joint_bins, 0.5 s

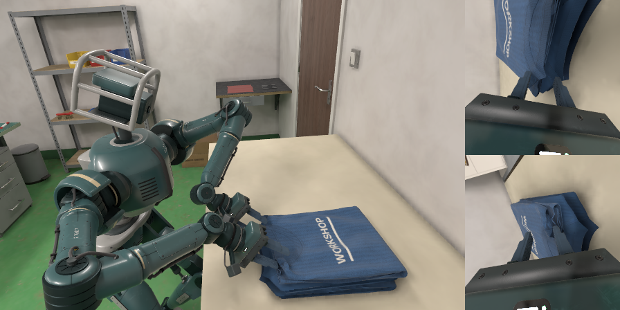R joints 102 48 -109 119 -143 47 -15, 547 -112 890, 76 33 -56, -51 -22 -83, 42. L joints 117 -1 -118 111 -111 89 -135, 453 15 869, 71 30 -64, -59 -24 -77, 45. Torso joints 257. Base. Camera 654 -660 1467, -33 83 -44, 94 35 -6

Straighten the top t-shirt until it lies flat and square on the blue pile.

128 125 129 123 131 127 126 98 128 116 122 130 120 138 142 98 128 128 128 128
